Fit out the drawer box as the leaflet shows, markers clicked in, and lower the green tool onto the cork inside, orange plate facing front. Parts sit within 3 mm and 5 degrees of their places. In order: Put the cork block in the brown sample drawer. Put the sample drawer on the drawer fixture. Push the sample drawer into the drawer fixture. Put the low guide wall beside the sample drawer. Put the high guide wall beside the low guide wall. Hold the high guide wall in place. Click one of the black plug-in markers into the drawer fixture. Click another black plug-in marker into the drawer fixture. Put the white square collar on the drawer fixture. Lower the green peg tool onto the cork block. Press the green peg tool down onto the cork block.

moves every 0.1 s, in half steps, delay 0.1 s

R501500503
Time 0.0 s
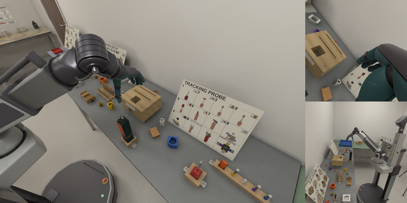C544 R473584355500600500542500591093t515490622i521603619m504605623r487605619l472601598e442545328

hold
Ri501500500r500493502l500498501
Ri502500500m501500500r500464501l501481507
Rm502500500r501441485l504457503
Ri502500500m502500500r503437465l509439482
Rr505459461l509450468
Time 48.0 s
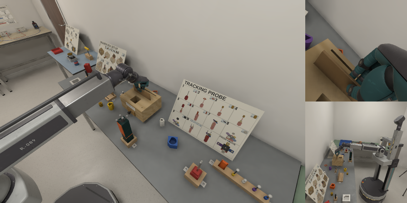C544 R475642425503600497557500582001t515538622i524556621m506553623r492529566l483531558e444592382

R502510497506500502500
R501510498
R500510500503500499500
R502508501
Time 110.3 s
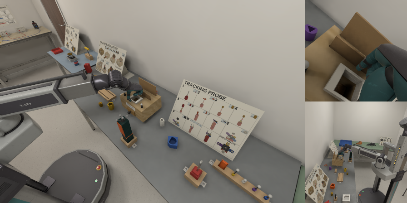C544 R466645414497600499570502572042t515506622i515589622m506536586r491531578l482532570e426595386

R493472462500534500500i500498500
R493470458498538499500
R493470455498540499500
R493470455498538499500
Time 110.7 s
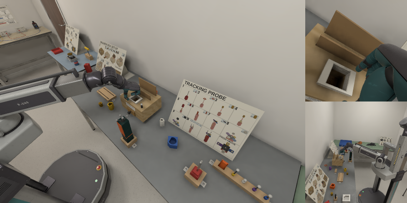C544 R465638406498600500584502554038t515508622i515586623m506536586r491531578l482532570e420590382

R493470455498538499500
R493472455498540499500
R495470456500540500500
R495470456499538502500
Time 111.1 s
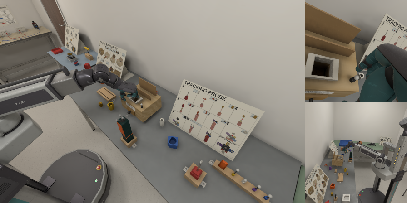C544 R463632395499600501596501528038t515508622i515586623m506536586r491531578l482532570e414585379

R495470456497538501500
R493470455497540501500
R493470455498540499500
R494470454498540499500
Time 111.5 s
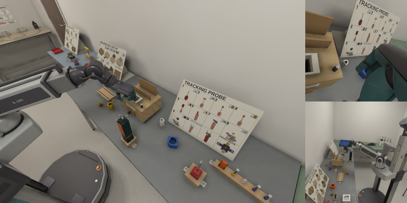C544 R462625385499600501600501499038t515508622i515586623m506536586r491531578l482532570e411579377

R494474454497538501500
R492476452497538501500
R491480451497538501500
R487486449497540501500
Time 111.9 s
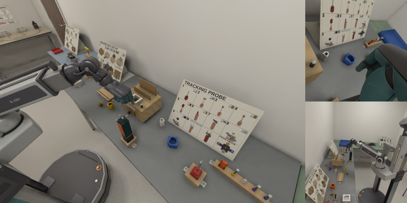C544 R460619375500600501596501471038t515508622i515586623m506536586r491531578l482532570e409575375

R484494450497540501500
R482500450497538501500
R483508456497534501500
R483514463497530501500
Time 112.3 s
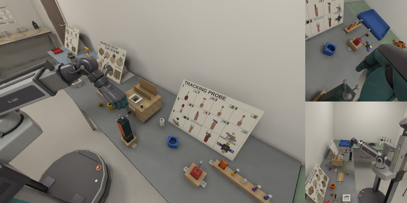C544 R457617363500600501583500445038t515508622i515586623m506536586r491531578l482532570e408573372

R486516474499524502500
R487516480499520502500
R491510487498512499500
hold
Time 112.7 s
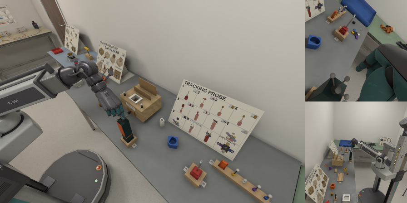C544 R454621356500600500571500430038t515508622i515586623m506536586r491531578l482532570e407576370

hold
R501500503499500502500
R501500503
Rt500498500i500498500
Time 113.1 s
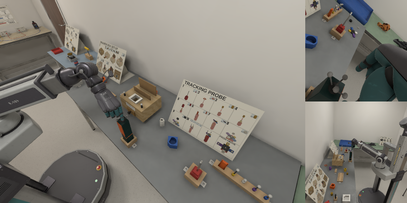C544 R453621356500600500570499428038t515508622i515586623m506536586r491531578l482532570e407577370

R507506511500498500500t500502500
R513514520501494503500
R512534519
R505552510500498500500
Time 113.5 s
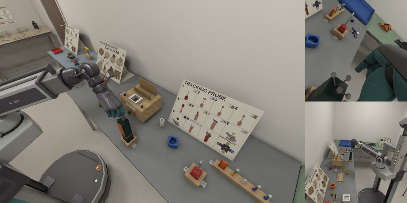C544 R455623358499600500571500430036t515509622i515584623m506536586r491531578l482532570e409577371

R502558504
R499552502
R499542502
R501532503
